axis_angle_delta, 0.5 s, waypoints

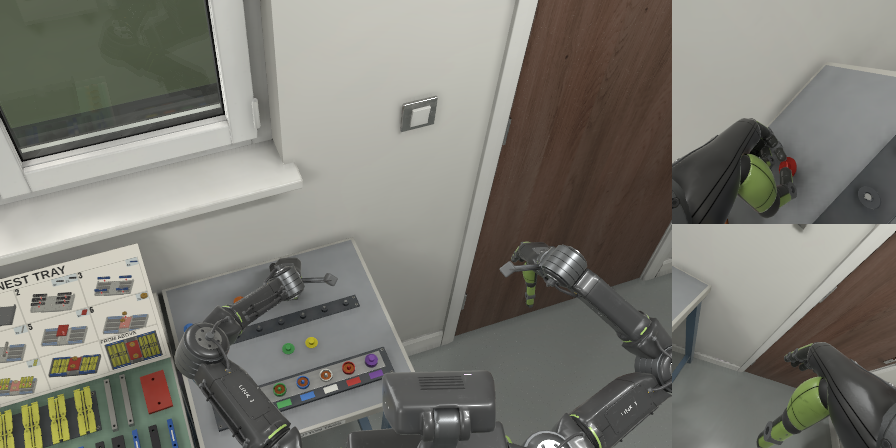R 452 -280 1039, 0 0 -100, 100 0 0, 96, tips 15 -12 123, 21 106 124, 4 106 125, -13 107 122, -28 104 102. L 623 224 806, 5 0 -100, -100 0 -5, 3, tips 17 -32 106, 19 -57 108, 7 -44 74, -10 -40 66, -21 -39 59. Base. Camera -444 207 2406, 62 -5 -78, -8 -100 0

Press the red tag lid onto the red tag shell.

right position: 0.0 0.0 0.0
left position: -2.2 -1.1 4.1; rotation: -0.12 0.01 0.99 2.4; gripper: 0.0; thumb: 0.0 -0.3 -0.1; index: 0.0 0.4 -0.2; middle: 0.0 0.0 -0.5; ring: 0.0 -0.1 -0.5; little: 0.0 -0.1 -0.4
base: 0.0 0.0 0.0
